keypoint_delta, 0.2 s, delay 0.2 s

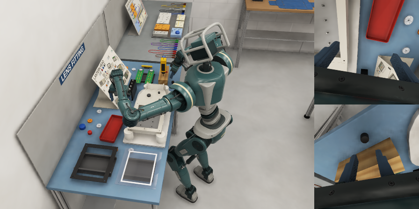R 93 1288 1720, -28 95 12, -41 0 -91, 39. L -251 1164 1294, 1 100 1, -96 0 28, 110. Base. Camera 1364, -1 68 73, 100 2 0

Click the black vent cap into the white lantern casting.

R501503500 L466525481508500521493501481
